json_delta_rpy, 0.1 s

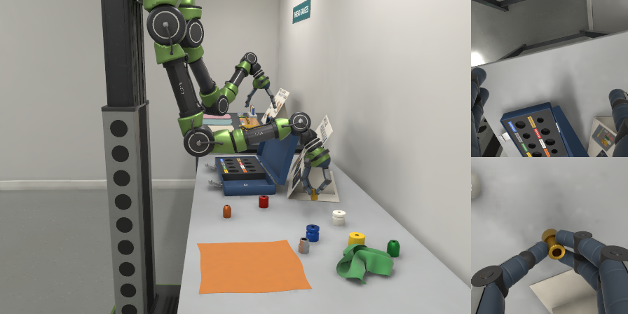R 578 -217 894, 0 0 -100, -87 50 0, 7, tips 0 -9 144, 12 15 147, -12 15 147. L 425 602 1087, 0 0 -100, 97 -26 -1, 126, tips 0 75 145, 12 -74 147, -12 -74 147. Base. Camera 311 -1591 1351, -1 97 -24, 100 1 1

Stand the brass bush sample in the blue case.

{"right": {"position": {"x": -17.1, "y": 5.4, "z": 5.5}, "rotation": {"roll": 0.0, "pitch": -0.1, "yaw": 2.1}, "grip": 0.00}}
